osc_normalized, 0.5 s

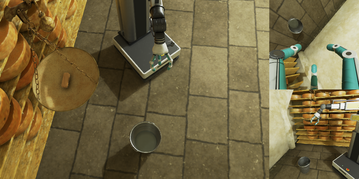R 656 -385 1124, 49 -31 -81, 69 -43 58, 80, tips 0 -48 146, 41 24 147, -42 24 147. Camera 1155 -863 2384, -35 20 -92, 60 80 -5

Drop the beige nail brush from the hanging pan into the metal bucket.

[-0.288, -0.422, 0.030, 0.174, -0.178, -0.506, -0.13, 0.000, 0.000, 0.000, 0.000, 0.000, 0.000, 0.000, 0.000, 0.000]
